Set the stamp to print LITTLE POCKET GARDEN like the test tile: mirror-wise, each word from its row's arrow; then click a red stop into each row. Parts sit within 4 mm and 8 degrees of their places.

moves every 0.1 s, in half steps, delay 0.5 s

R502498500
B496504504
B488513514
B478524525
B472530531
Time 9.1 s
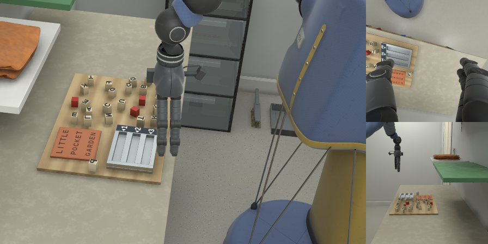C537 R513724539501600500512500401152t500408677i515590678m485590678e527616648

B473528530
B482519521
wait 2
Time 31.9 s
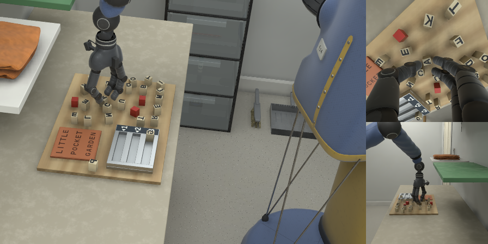C537 R469773634501600500568500573024t500476676i515523678m485522678e514643724

Rt500505500i500496500m500495500
hold
Rt500505500i500496500m500495500
Rt500501500i500499500m500499500
Rt500503499i500498499m500498499
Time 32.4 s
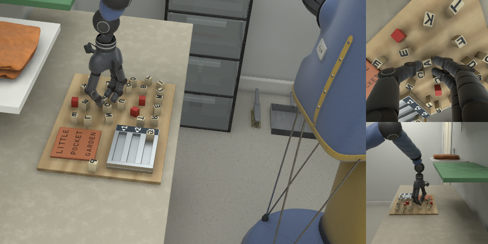C537 R469775634500600500568500573024t500476676i515523678m485522678e514645724

Rt500505497i500495498m500496498
Rt500507497i500494498
Rm500497499
R503488499i500493498m500497500
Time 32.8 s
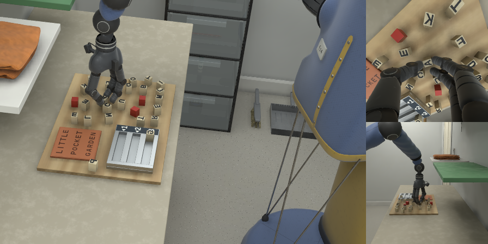C537 R469775634500600500568500573016t500481677i515520678m485518678e514645724

R503472499
R506452495500504500500
R510438488500508500500t500505499i500492498
R523444472501522498500e506476481
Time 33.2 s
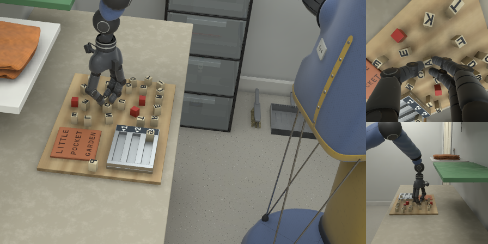C537 R469775634500600500568500573012t500482675i515520678m485514676e514645724

R539464447502540494500
R555484423503556490500
R566496408502570488500
R573498399504576489500e471528437
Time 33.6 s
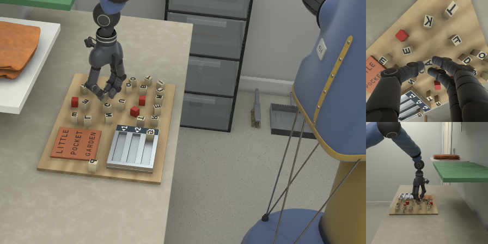C537 R469768633500600500570500572011t500483675i515520678m485512677e515642724

R576500398506580487500t500506498i500491497m500499499e473528431
R576500396506580487500e474530427
R573504401509576486500e484512424
R566504409508570488500e489506427
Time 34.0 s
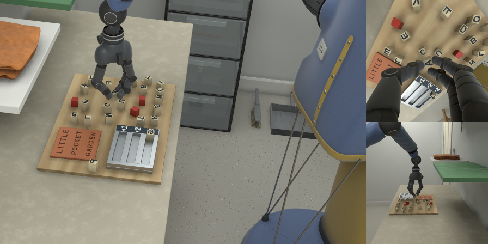C537 R478762621505600500589496546011t500483676i515520678m485512677e514640718

R549504431507552492500e489514448
R532502458504532493500e488524471
R514500481501516496500e493516489
hold
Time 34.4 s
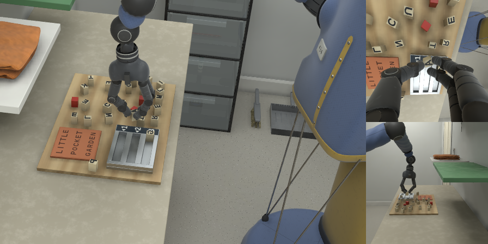C537 R494762600514599500599486490010t500483676i515520678m485511676e509645704

hold
R502504501499508497500
R501510503501512496500
R501518503501510496500
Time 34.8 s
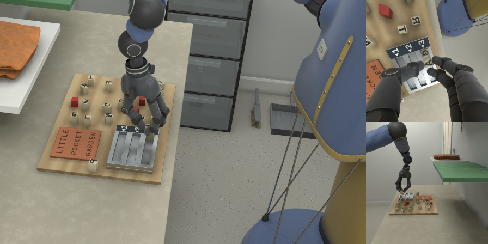C537 R503763587519598500589482457010t500483676i515520678m485511676e507646691

R503522499
R503522499
R501516498
R498508499
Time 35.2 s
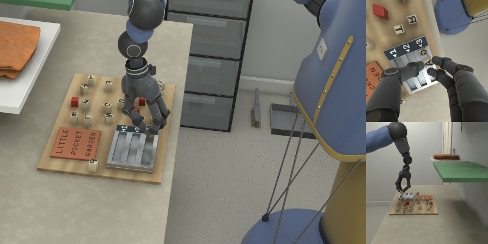C537 R503764587521598498586481453010t500483676i515520678m485511676e507648692

R497504501499500502500
R502504501500500506500
R508506500502500513500
R513506500502500526500
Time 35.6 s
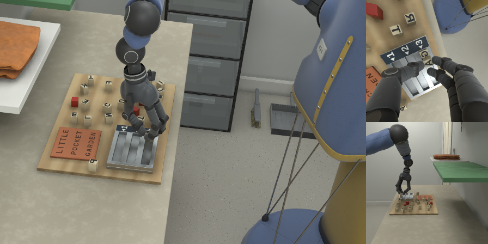C537 R503769587522598498585480451010t500483676i515520678m485511676e505652692

R515504498501500536500e510472486
R513500500502500526500
hold
hold
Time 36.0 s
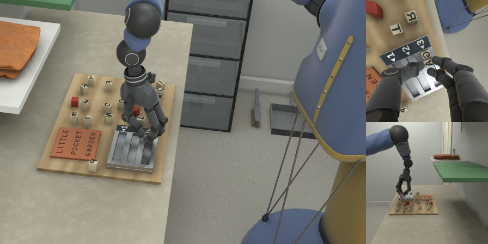C537 R503771588519598498585483451010t500483676i515520678m485511676e505653692

R503500499500500500500
R503498499
Rt500504499i500492497
Rt500501500i500497499
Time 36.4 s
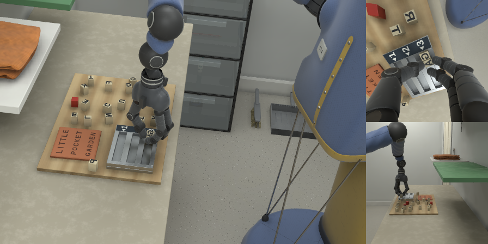C537 R504772588501600500587499450010t500483676i515520678m485511676e507648690

Rt500499500i500501500m500501500
Rt500498500i500502500m500502500
Rt500497499i500504500m500504500
Rt500496499i500504500m500505500
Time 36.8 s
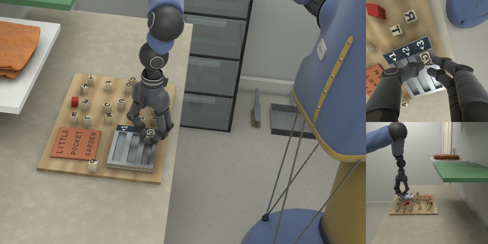C537 R504772588501600500587499450010t500483676i515520678m485511676e507647690

Rt500497500m500505501
Rt500497501i500499500m500506502
R503496499m500506502
R503486499
